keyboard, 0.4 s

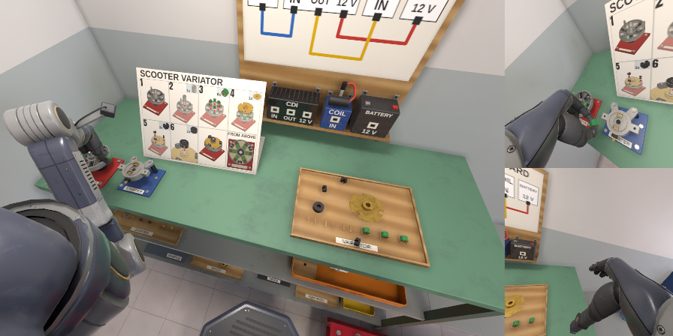R 484 292 89, 0 87 49, 69 -36 63, 96, tips 15 -12 123, 21 106 124, 4 106 125, -13 107 122, -28 104 102. L -407 462 407, 6 100 3, 57 -1 -82, 3, tips 15 -33 124, 16 -57 125, 6 -45 62, -10 -43 56, -22 -42 51. Base. Head 18 52. Camera 1423, 0 78 62, 100 0 0

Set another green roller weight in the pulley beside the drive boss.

L> a85 f10 w35 k3 q6 j3 x3
